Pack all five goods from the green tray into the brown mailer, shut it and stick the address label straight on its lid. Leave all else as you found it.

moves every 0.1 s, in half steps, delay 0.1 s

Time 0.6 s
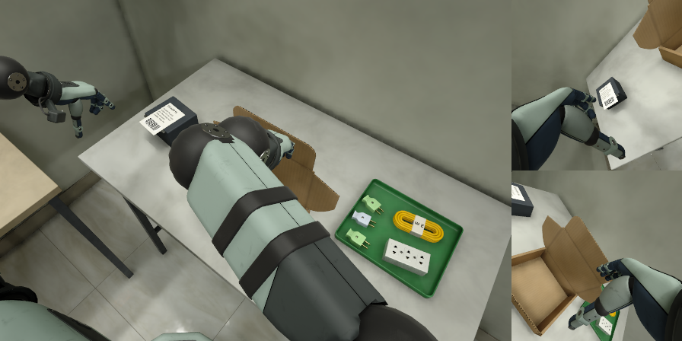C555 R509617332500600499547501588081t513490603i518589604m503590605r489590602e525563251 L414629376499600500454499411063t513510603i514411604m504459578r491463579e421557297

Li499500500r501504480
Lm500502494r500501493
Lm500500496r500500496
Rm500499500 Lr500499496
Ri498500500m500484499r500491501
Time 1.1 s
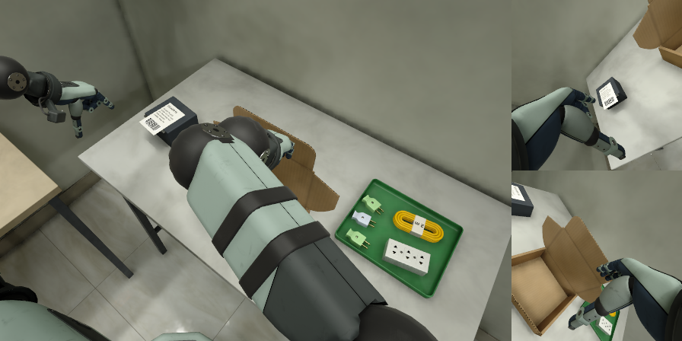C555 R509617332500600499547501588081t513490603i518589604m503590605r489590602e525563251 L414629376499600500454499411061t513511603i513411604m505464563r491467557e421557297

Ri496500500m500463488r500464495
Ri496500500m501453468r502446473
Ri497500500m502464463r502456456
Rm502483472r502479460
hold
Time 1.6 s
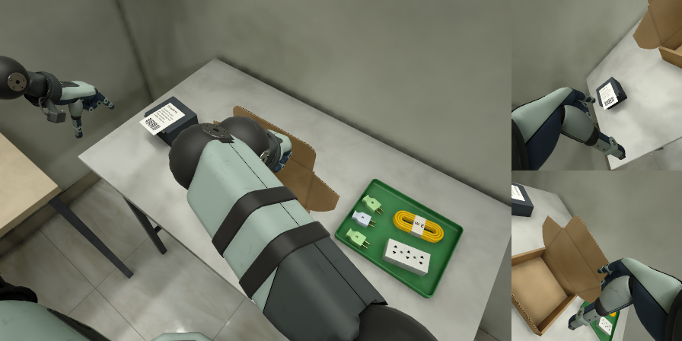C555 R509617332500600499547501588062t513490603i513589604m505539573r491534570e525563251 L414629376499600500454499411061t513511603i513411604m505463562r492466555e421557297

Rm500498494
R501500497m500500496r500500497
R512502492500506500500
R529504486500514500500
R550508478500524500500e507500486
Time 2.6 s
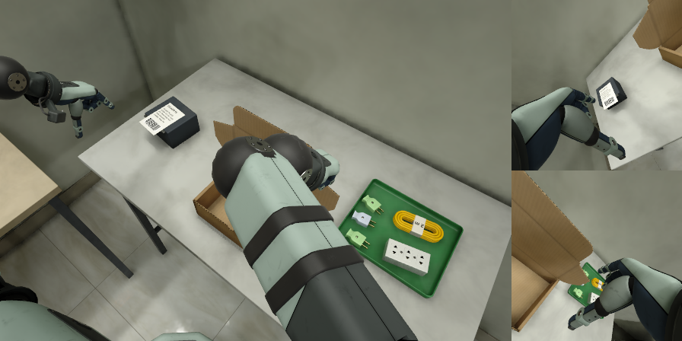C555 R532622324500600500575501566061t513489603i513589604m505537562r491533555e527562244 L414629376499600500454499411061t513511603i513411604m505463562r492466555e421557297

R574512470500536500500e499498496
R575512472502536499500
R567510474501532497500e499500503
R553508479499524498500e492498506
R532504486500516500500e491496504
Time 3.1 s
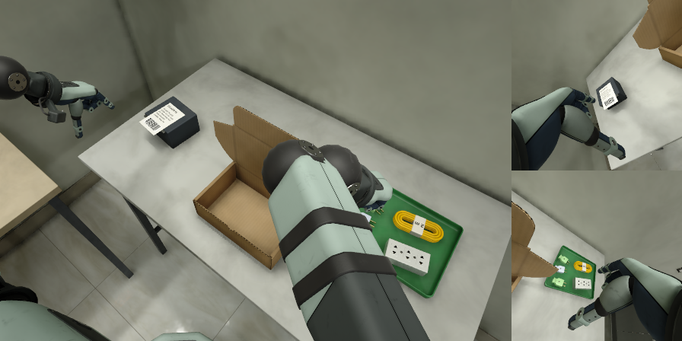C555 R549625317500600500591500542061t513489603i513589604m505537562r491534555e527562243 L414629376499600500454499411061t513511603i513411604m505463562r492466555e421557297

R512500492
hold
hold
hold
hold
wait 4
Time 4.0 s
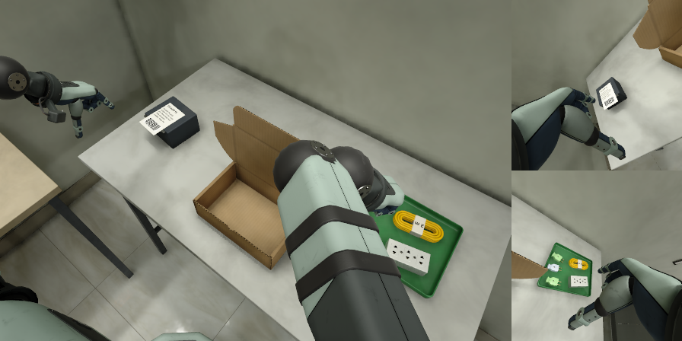C555 R552625316500600500593500537061t513489603i513589604m505537562r491534555e526561243 L414629376499600500454499411061t513511603i513411604m505463562r492466555e421557297

R498498497
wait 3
B502500494
B508500479
R500500500 B515501462
B519501451
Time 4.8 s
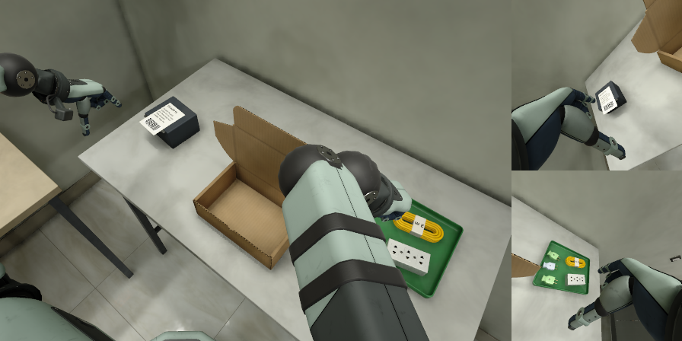C555 R558625311500600500595500532061t513489603i513589604m505537562r491533555e528561241 L423629380500600500449500414061t513511603i513411604m505463562r492466555e426557301

L504502502 B519500450
B515500459
B509500476
hold
hold
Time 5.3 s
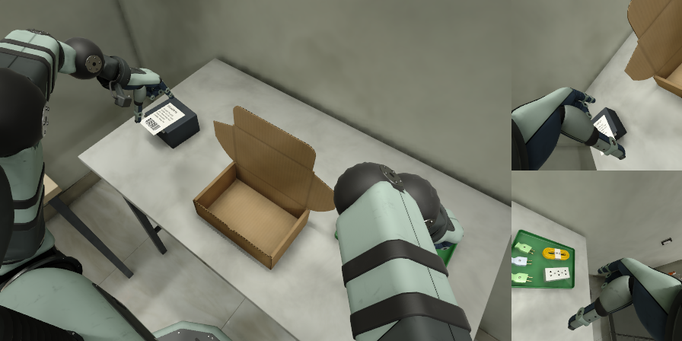C555 R570626302499600500598501520061t513489603i513589604m505537562r491534555e530561235 L445629387499600500439499421061t513511603i513411604m505463562r492466555e437557307

hold
hold
hold
hold
hold
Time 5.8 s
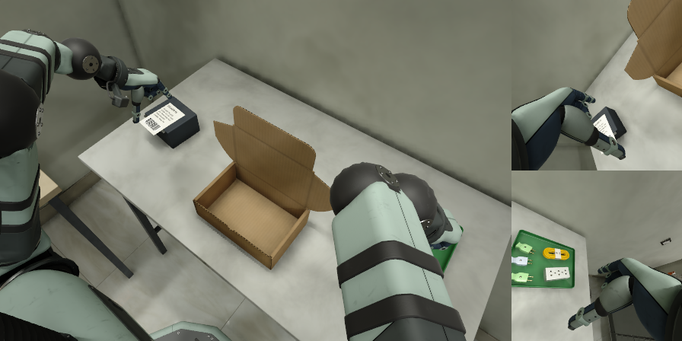C555 R570626302500600500598500520061t513489603i513589604m505537562r491534555e530561235 L444629386499600500439499421061t513511603i513411604m505463562r492466555e437557307

hold
hold
hold
R508514504500492500500t500503501i500497501
R517532511500482500500t500507501i500494501
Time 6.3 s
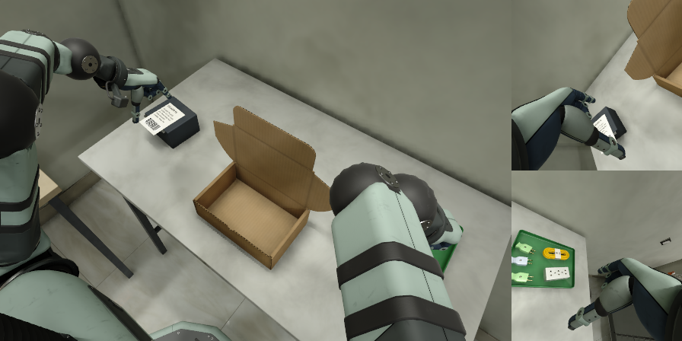C555 R569625302500600500598500521061t513489603i513589604m505537562r491533555e530561235 L444629386499600500439499421061t513511603i513411604m505463562r492466555e437557307

R523546513500474500500t500510501i500491501
R528552517500468500500t500506500
R529556519502466499500t500505500i500494500
R529556519502466499500t500502500i500497500
R529558519499466498500t500510501i500490501m500500499r500500499
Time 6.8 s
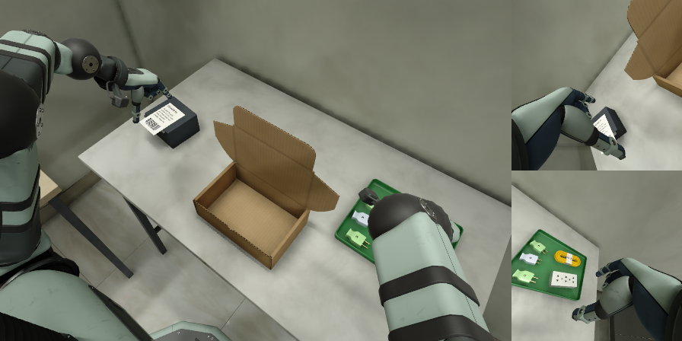C555 R577640307499600500588501547045t513499604i513578605m505537562r491533555e540568233 L444629386499600500439499421061t513511603i513411604m505463562r492466555e437557307

R529558519501466497500t500503500i500497500m500499500r500501500
R529556519502466499500t500501500i500501500m500499500
R529556519500466500500m500500501r500500501
R529556519500466500500t500498500
R528556520502466499500
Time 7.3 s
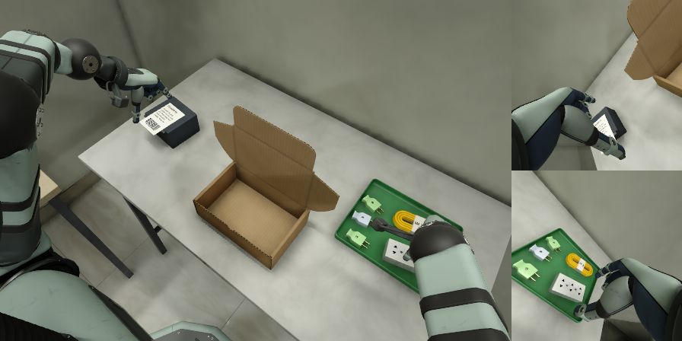C555 R585656313500600499569501573041t513503605i513576605m505536563r491534556e549578233 L444629386499600500439499421061t513511603i513411604m505463562r492466555e437557307

R528556520502468499500
R529556519500468500500
R523546516500472500500
R517536511502478499500
R508518504502488499500
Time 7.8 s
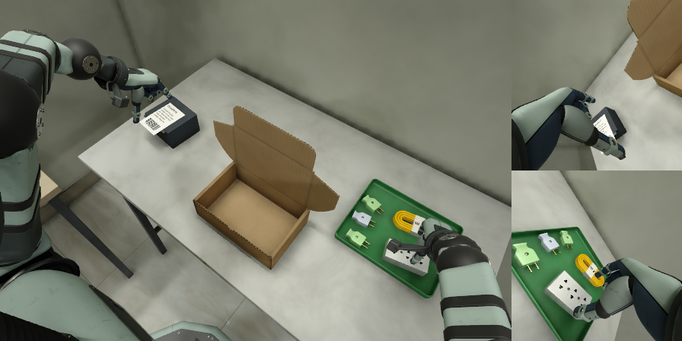C555 R593671318500600499545501589042t513502605i513576605m505537563r491534556e556589238 L444629386499600500439499421061t513511603i513411604m505463562r492466555e437557307

R500504500
hold
hold
hold
hold
hold
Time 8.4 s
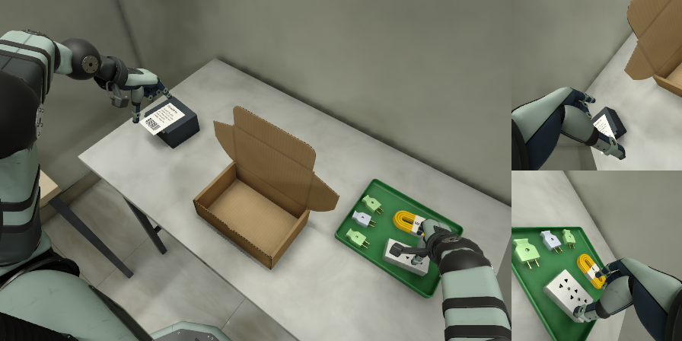C555 R594672319500600500542500591042t513502605i513576605m505537563r491534556e557591239 L444629386499600500439499421061t513511603i513411604m505463562r492466555e437557307

R497516499
R496536498
R498550497e513534508
R499554498
R499546498
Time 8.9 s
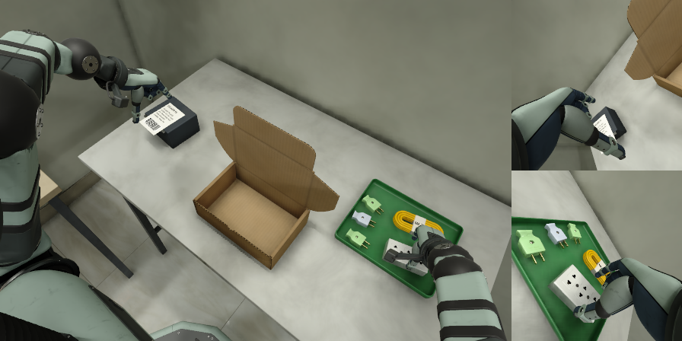C555 R594683318500600500542500591042t513502605i513576605m505537563r491534556e559597240 L444629386499600500439499421061t513511603i513411604m505463562r492466555e437557307

R497532499
R497514499
R497502499
R497498499
hold
Ri500499500
Rt500504500i500495500
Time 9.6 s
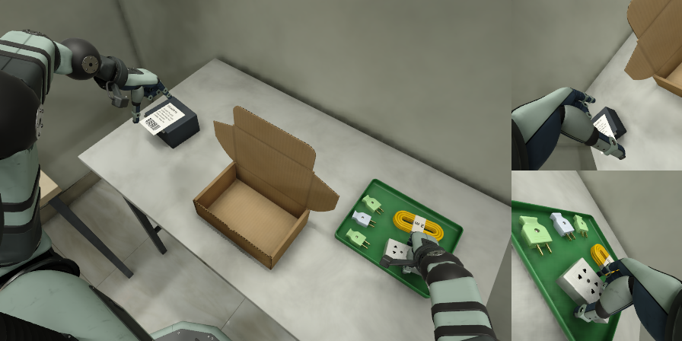C555 R593687319500600500542500591042t513502605i513576605m505537563r491534556e560600241 L444629386499600500439499421061t513511603i513411604m505463562r492466555e437557307

Rt500508500i500492500
Rt500510500i500490500
Rt500508500i500495500
Rt500502500i500496500
Rt500503500i500493500m500500499r500500499
Rt501511499i501486498m500500497r500500497
Rt501519497i502480496
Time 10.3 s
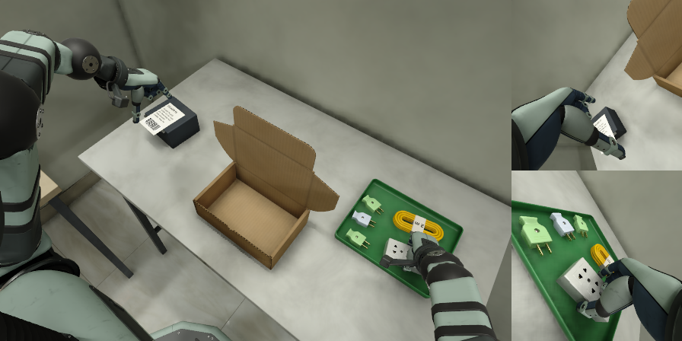C555 R593687319500600500542500591030t513509605i513567606m505537562r491534555e560600241 L444629386499600500439499421061t513511603i513411604m505463562r492466555e437557307

Rm500500497
Rt501522496i502480496m500500497r500500498
Rr500500498
Rm500500497r500500498
Rr500500498
R497494499
R497482499i501479495m500500498r500501498
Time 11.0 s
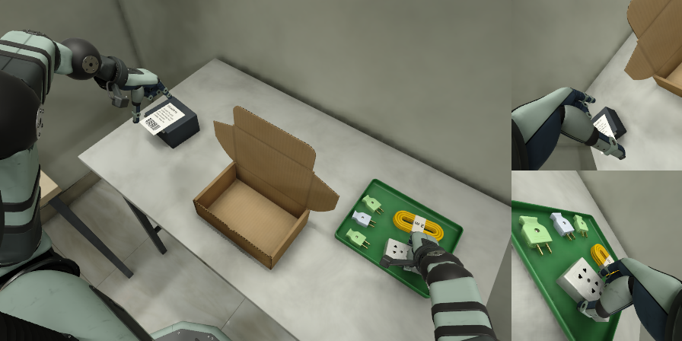C555 R593687319500600500542500591029t513510605i513566605m505537556r491534551e560600241 L444629386499600500439499421061t513511603i513411604m505463562r492466555e437557307

R496466498
R492450498t502520497m500500498r500501498
R482440498500496500500
R452446496500484500500t501519497i502481496m500501498r500501498
R422458495500474500500t501518497i503483497
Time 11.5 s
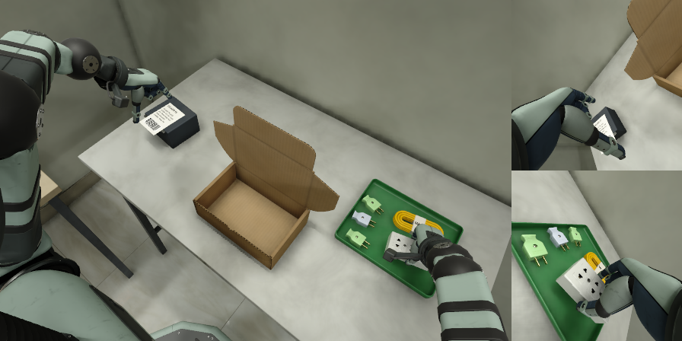C555 R590676318500600500539500592029t513510605i512566605m505537554r491535548e558594239 L444629386499600500439499421061t513511603i513411604m505463562r492466555e437557307

R405468494500470500500t500517497r500501499
R400472495498466501500t500516498i503484498
R400474495498466501500t500518498i502483497e492480481
R398474496500466500500t501520497i502481496e492482484
R397474497500466500500t501521497i501480496e488480493
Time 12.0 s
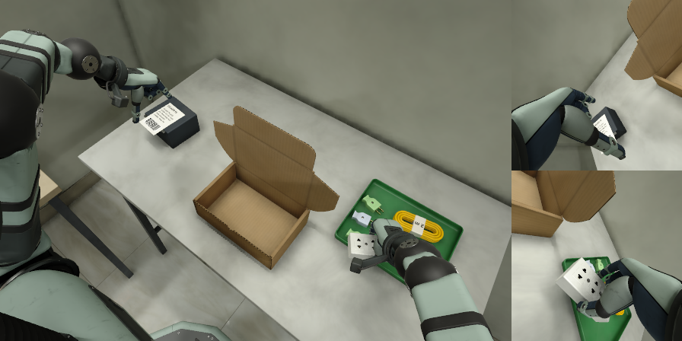C555 R562667317500600500507500600029t512510605i514566606m505538553r491536547e554585230 L444629386499600500439499421061t513511603i513411604m505463562r492466555e437557307

R396476502500466500500e486480504
R399478515500466500500e487482521
R401482525498464501500t501519497
R405488537498464501500t501518497i502482496
R408492549500464500500t501517498i502483497
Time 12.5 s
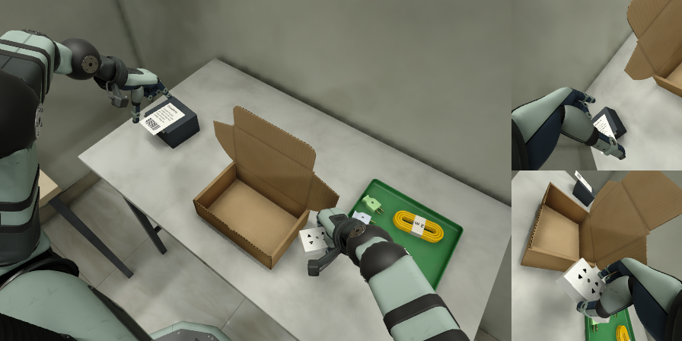C555 R537662320500600500477500597029t512510605i512566605m505538553r491536547e551580234 L444629386499600500439499421061t513511603i513411604m505463562r492466555e437557307

R414496558500466500500
R416498561500468500500t501517498i502484497
R417498563501466502500t501518498i502483497
R420498563501466502500t501519497i502482496
R420498563500466500500
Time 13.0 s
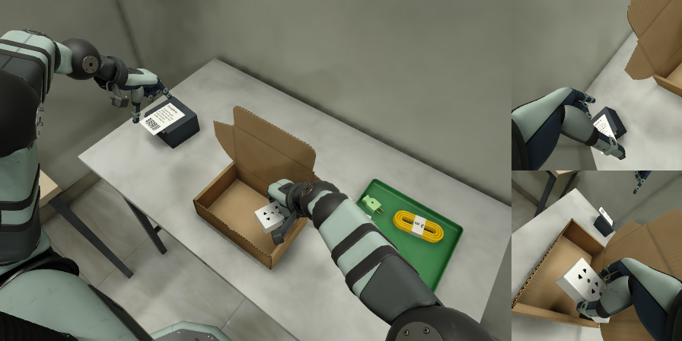C555 R514662337500600499447500585030t512509605i513566605m505538553r491536547e543579254 L444629386499600500439499421061t513511603i513411604m505463562r492466555e437557307

R420498563500468500500
R420500563503468501500t501520497i502482496e459530575
R425506557503470501500t501521497i502481496
R446532541500476500500
R468560524500486500500
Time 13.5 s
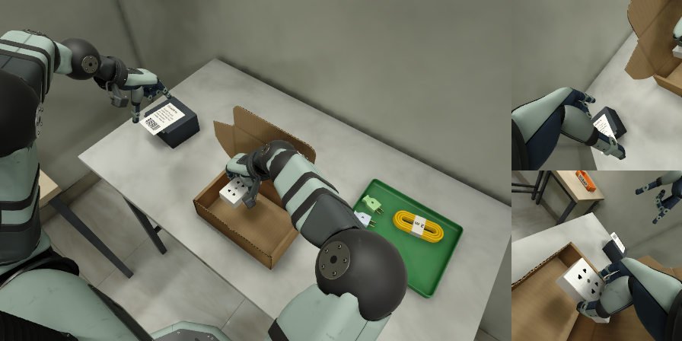C555 R493663354500600500424500565030t512509605i512565605m505538553r491536547e531584275 L444629386499600500439499421061t513511603i513411604m505463562r492466555e437557307

R487576509
R497576499
R502566496
R501550497
R501536497
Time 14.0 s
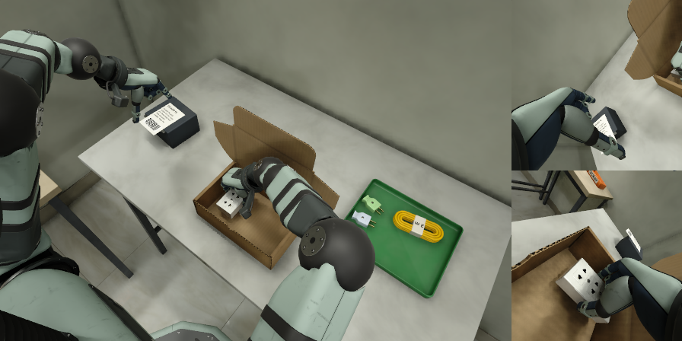C555 R490683356500600499421500562030t512509605i512565605m505538553r491536547e529596285 L444629386499600500439499421061t513511603i513411604m505463562r492466555e437557307

R501524497
hold
R501500497
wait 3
Rt500510499i501490499
Rt499500500i500499500
Rt500499500i500501500
hold
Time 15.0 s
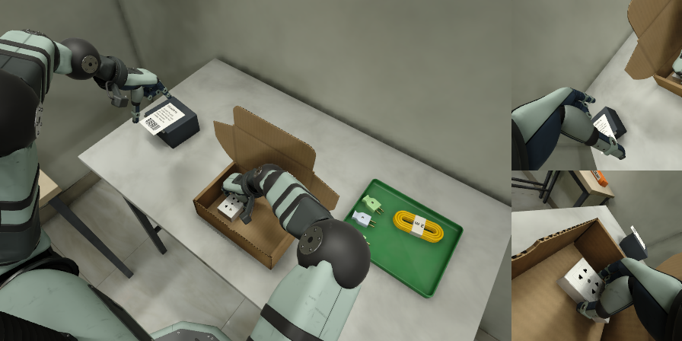C555 R490687356500600500421500562032t512508605i512567605m505538553r491536547e529600286 L444629386499600500439499421061t513511603i513411604m505463562r492466555e437557307

Rt500499500i500501500
hold
Rt500495500i500505500
Rt500493500i500510500m500499504r500499504
Rt500495500i500508500m500498506r500498505
Rt501499500m500499506r500498506
Ri501500500m500500505r500499504
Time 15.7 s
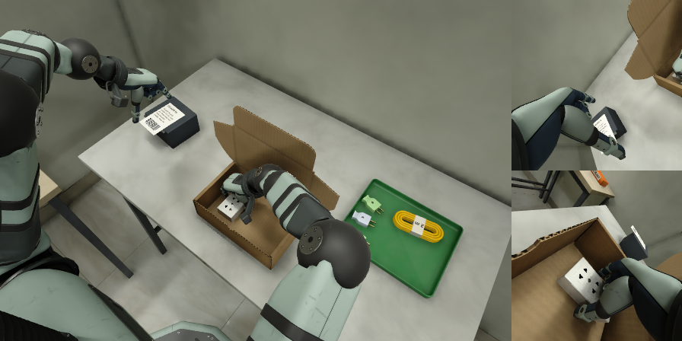C555 R491687356500600499422500562042t512502605i512577605m505536558r491534552e529600286 L444629386499600500439499421061t513511603i513411604m505463562r492466555e437557307

Rm500501504r500500504
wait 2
Rm500500501
hold
R501492497
R501478497
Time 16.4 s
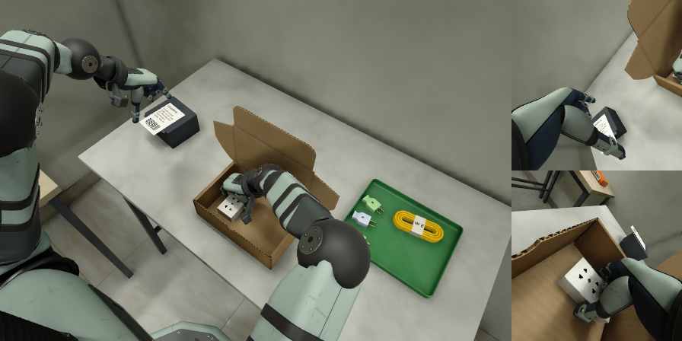C555 R490687356500600499422500562041t513503605i513576605m505537562r491534555e529600286 L444629386499600500439499421061t513511603i513411604m505463562r492466555e437557307

R499452498
R498424497
R509412489500504500500e509454467
R527416475500510500500
R549440458500518500500
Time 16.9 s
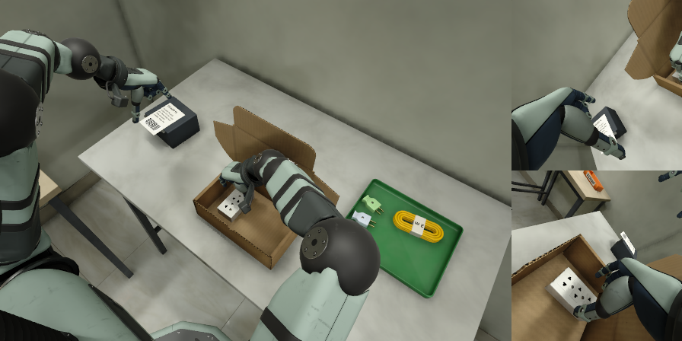C555 R491672356500600500422500563041t513503605i513576605m505537562r491534555e529591281 L444629386500600500439499421061t513511603i513411604m505463562r492466555e437557307

R569472442500526500500
R583494433500532500500
R586500431500534500500
R585500429500534500500
R583498430500534500500e542496419
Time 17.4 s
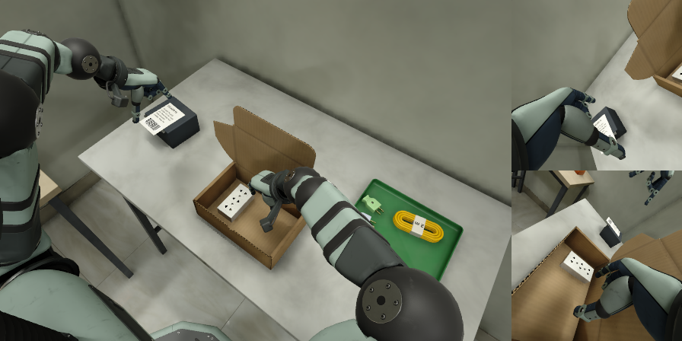C555 R512665339500600500443500582041t513503605i513576605m505537562r491534555e543581257 L444629386499600500439499421061t513511603i513411604m505463562r492466555e437557307

R583498430500534500500
R584500432500534500500
R589500438500534500500
R592502451499536498500
R597504469497536499500
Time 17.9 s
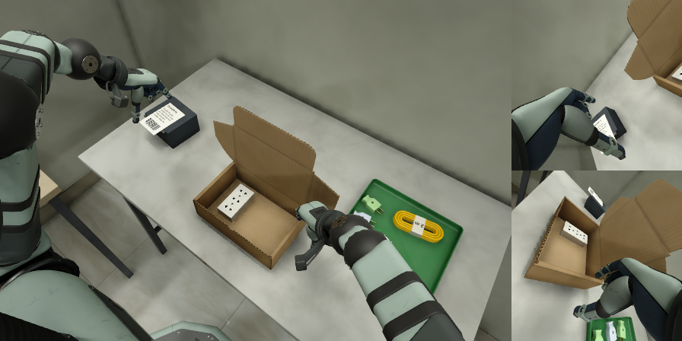C555 R537665321500600501473499596041t513503605i513576605m505537562r491534555e551581236 L444629386499600500439499421061t513511603i513411604m505463562r492466555e437557307

R602506490498536501500
R602510512500536500500
R599512525501536497500
R597512534501534497500
R595512538500534500500e511532548
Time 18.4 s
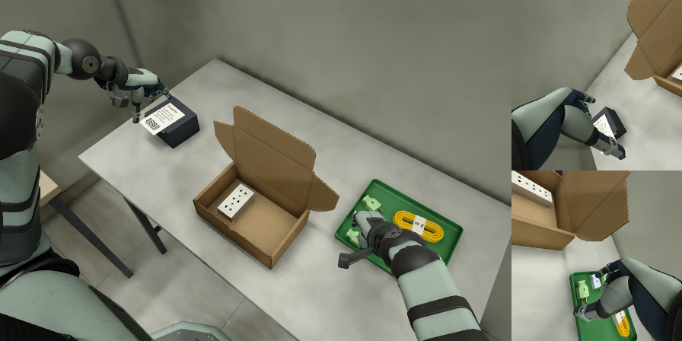C555 R565668323500600500508500600041t513503605i513576605m505537562r491534555e554586238 L444629386499600500439499421061t513511603i513411604m505463562r492466555e437557307

R596512539500534500500
R598512538502534499500
R596510539502534499500
R594510540502534499500
R587510536502530499500
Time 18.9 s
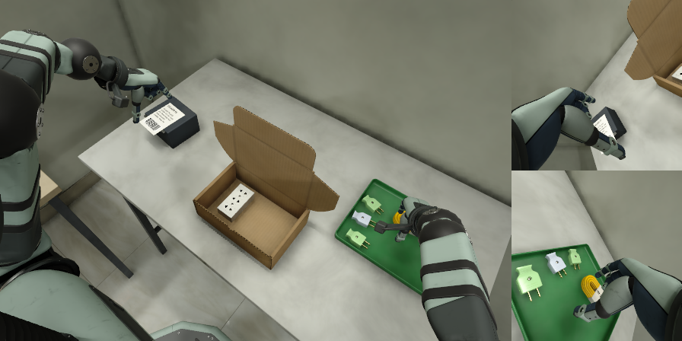C555 R592672334499600500539500592041t513503605i513576605m505537562r491534555e554596255 L444629386499600500439499421061t513511603i513411604m505463562r492466555e437557307

R569508528502524499500
R545504518501516497500
R516500506501508497500
R500498500
R496498498500500500500
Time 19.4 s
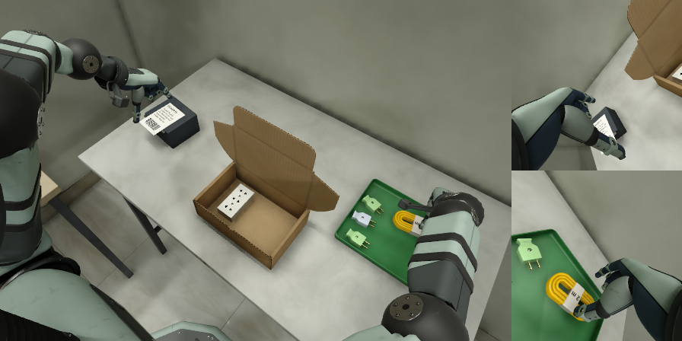C555 R606674340500600500554500584041t513503605i513576605m505537562r491534555e552604264 L444629386499600500439499421061t513511603i513411604m505463562r492466555e437557307

R499498498
hold
hold
R496498498
hold
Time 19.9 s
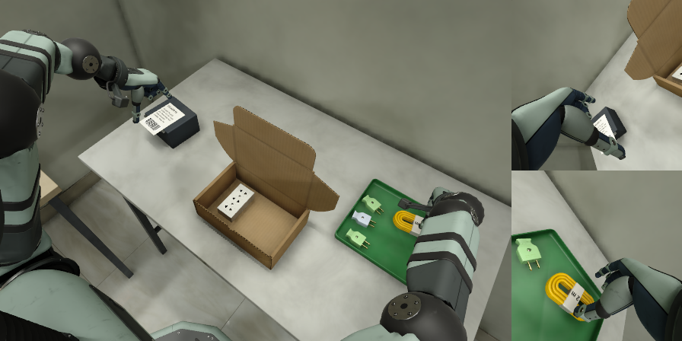C555 R606674340500600500554500584041t513503605i513576605m505537562r491534555e552604264 L444629386499600500439499421061t513511603i513411604m505463562r492466555e437557307

hold
hold
R498516497500494500500t500499500i500501500
R499536496500488500500
R499550496500490500500
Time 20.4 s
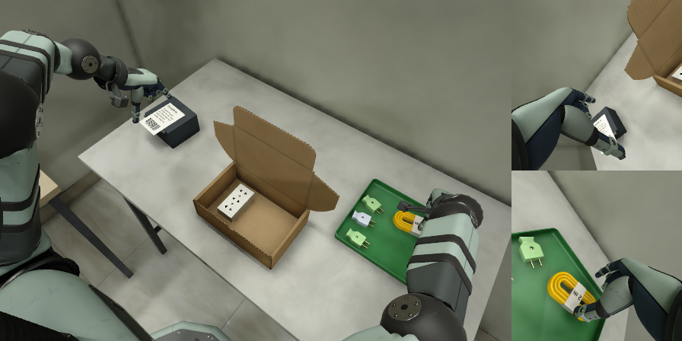C555 R606678339500600500550501587042t513502605i513577605m505537562r491534555e553607264 L444629386499600500439499421061t513511603i513411604m505463562r492466555e437557307

R501552497502494499500
R499544498502496499500
R496530498500498500500
R496516498
hold
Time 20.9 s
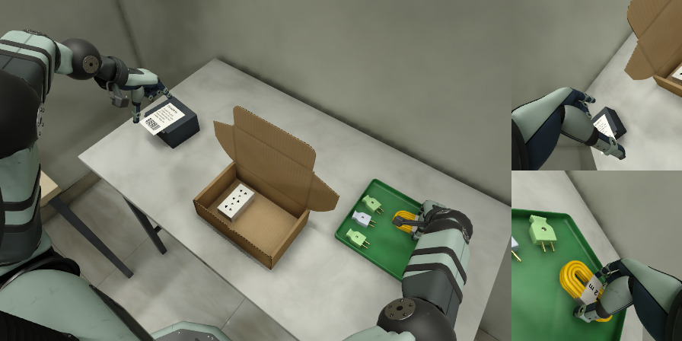C555 R606688339500600500547500588042t513502605i513577605m505537562r491534555e554614265 L444629386499600500439499421061t513511603i513411604m505463562r492466555e437557307

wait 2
Rt500502500i500497500
Rt500506500i500493500
Rt500509500i500490500
Rt500501500i500499500
Rt500507500i500493500m500500499r500500499
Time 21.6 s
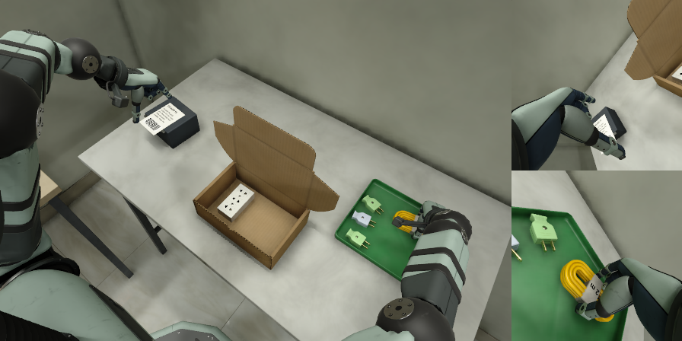C555 R606689339500600500547500588033t513508605i513569605m505537562r491534555e554614265 L444629386499600500439499421061t513511603i513411604m505463562r492466555e437557307

Rt501514499i501486499m500500497r500500497
Rt501520497i502480497
Rm500500497
Rt501521496i502479495m500500497r500500498
Rr500500498
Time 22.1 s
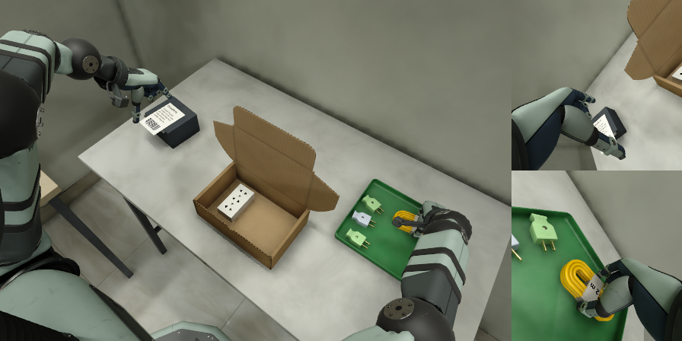C555 R606689339500600500547500588029t513510605i514567606m505537559r491534553e554614265 L444629386499600500439499421061t513511603i513411604m505463562r492466555e437557307

Rm500500497r500500498
Ri501480496r500500498
hold
Rm500500498r500501498
R497488499
R497474499
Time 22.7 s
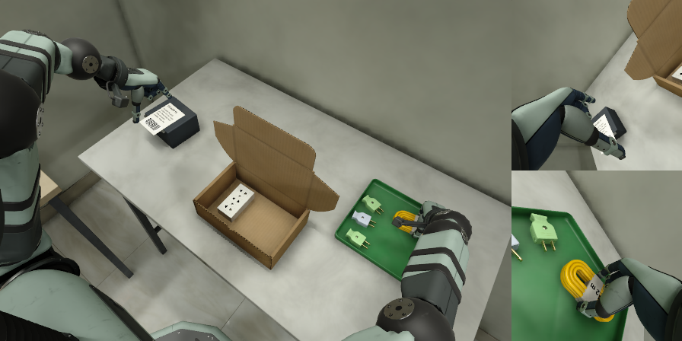C555 R606688339500600500547500588029t513510604i513567605m505537555r491535549e554614265 L444629386499600500439499421061t513511603i513411604m505463562r492466555e437557307

R493458497m500501498r500501498
R488442493500496500500
R471442486500488500500
R443456476499478498500
R423470467499470498500e510450443
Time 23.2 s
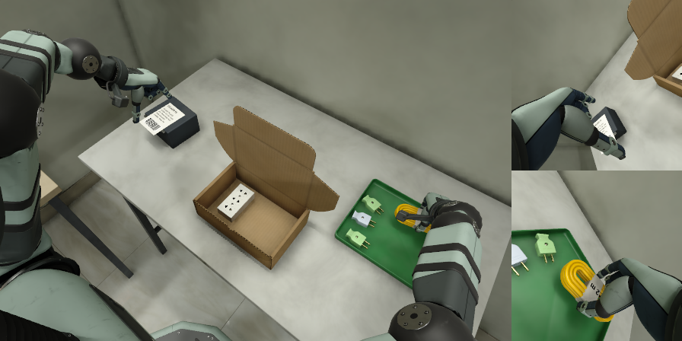C555 R600676337500600500538500592030t513510604i513567605m505538553r491536547e554600258 L444629386499600500439499421061t513511603i513411604m505463562r492466555e437557307

R417476466500466500500t501520497i502481497e509460441
R415478466500464500500
R412480465500464500500
R412482465498464501500
R413482467498464501500
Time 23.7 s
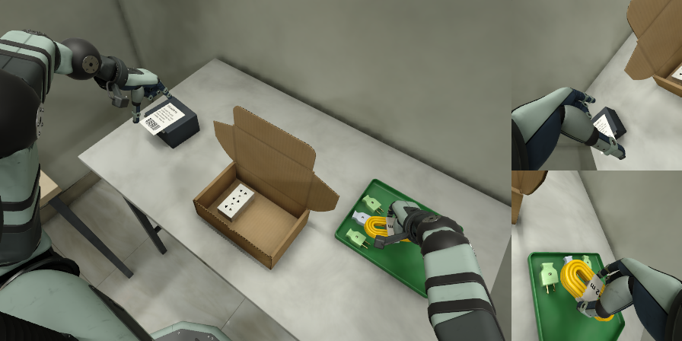C555 R579671328501600500509500600030t513510604i513567605m505538553r491536547e555591245 L444629386499600500439499421061t513511603i513411604m505463562r492466555e437557307

R413482467498464501500
R413480467498464501500
R415480470500464500500
R414482476500464500500
R416486486498464501500
